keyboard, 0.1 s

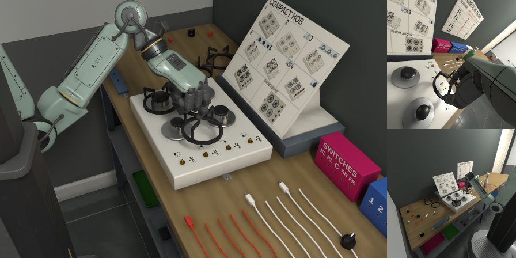R -4 588 769, 8 100 -5, 84 -9 -53, 17, tips 19 31 148, 21 81 150, 8 54 76, -13 51 67. Base. Camera 1559, 0 64 77, 100 -1 0

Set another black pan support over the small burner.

> a17 f3 w15 q3 x16
